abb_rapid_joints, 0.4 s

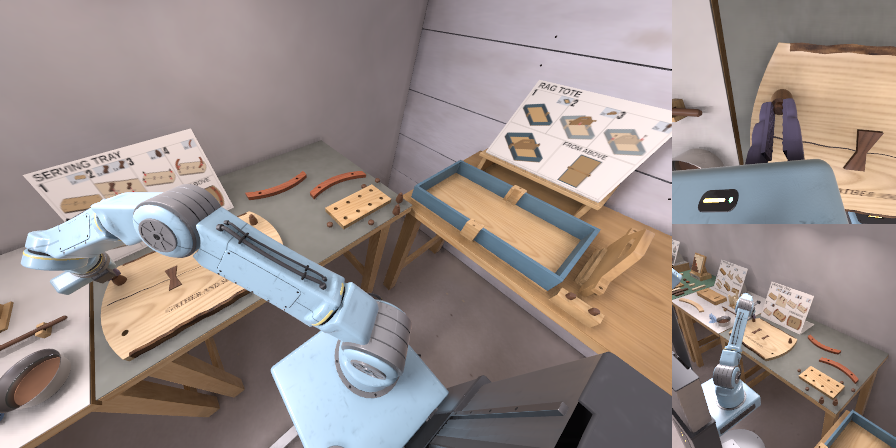R joints -32 55 23 63 -55 58 -145, 614 459 65, 37 9 -93, 25 -97 0, 11. Torso joints 481. Base. Camera 2 137 617, 54 -39 -75, -58 -81 0
MoveAbsJ [-31.6,55.2,23.1,63.3,-54.8,57.8,-145.2], vmax, fine, tool0;
g_MoveTo 10.6;
Set_torso [481.2];
Set_base [0.0,0.0,0.0];

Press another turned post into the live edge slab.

MoveAbsJ [-31.6,55.2,23.3,62.9,-54.7,58.9,-146.6], vmax, fine, tool0;
g_MoveTo 25.6;
Set_torso [480.4];
Set_base [0.0,0.2,0.0];
